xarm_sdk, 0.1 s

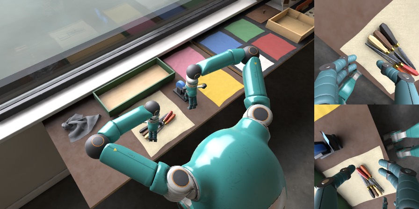R 422 -151 159, 0 0 -100, -92 39 0, 54, tips 0 -35 145, 12 36 147, -12 36 147. L 411 101 90, -1 -1 -100, 71 -71 0, 46, tips 0 32 146, 12 -31 147, -12 -31 147. Base. Camera -69 425 1119, 49 -35 -80, -61 -79 -2
right.set_servo_cartesian([421.8, -151.3, 158.9, 179.9, 0.1, -112.7])
right.set_gripper_position(363)
right.move_thumb(0.0, -35.3, 145.5)
right.move_index(11.5, 35.6, 146.5)
right.move_middle(-11.5, 35.6, 146.5)
left.set_servo_cartesian([411.0, 101.3, 89.8, 179.8, 0.9, 45.0])
left.set_gripper_position(309)
left.move_thumb(0.0, 31.8, 145.9)
left.move_index(11.5, -31.2, 146.9)
left.move_middle(-11.5, -31.3, 146.5)
base.move(0.0, 0.0, 0.0)

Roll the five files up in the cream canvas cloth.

right.set_servo_cartesian([410.9, -135.7, 143.9, 179.9, 0.1, -108.2])
right.set_gripper_position(331)
right.move_thumb(0.0, -31.3, 145.5)
right.move_index(11.5, 32.6, 146.5)
right.move_middle(-11.5, 32.6, 146.5)
left.set_servo_cartesian([404.2, 107.5, 85.8, 179.8, 0.9, 53.5])
left.set_gripper_position(296)
left.move_thumb(0.0, 30.0, 145.9)
left.move_index(11.5, -30.2, 146.9)
left.move_middle(-11.5, -30.3, 146.5)
base.move(0.0, 0.1, 0.0)
